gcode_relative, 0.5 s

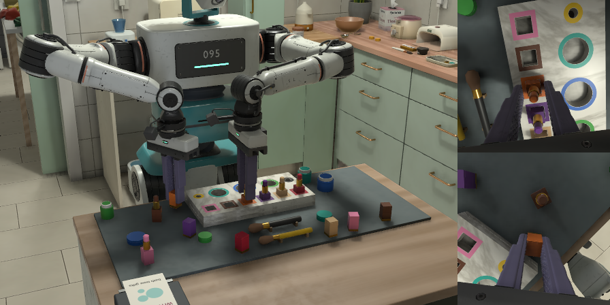R 364 -184 47, 0 0 -100, -86 -51 0, 21. L 444 -25 66, 0 -1 -100, -100 1 0, 33. Base. Camera 1631 -549 698, -86 35 -38, 38 93 -1

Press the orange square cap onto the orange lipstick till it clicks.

T1 G91 G1 X21.5 Y44.4 Z51.3 A0.1 B0.3 C16.3 S8.7
T2 G91 G1 X-4.4 Y30.5 Z44.9 A-0.1 B-0.2 C7.5 S58.2
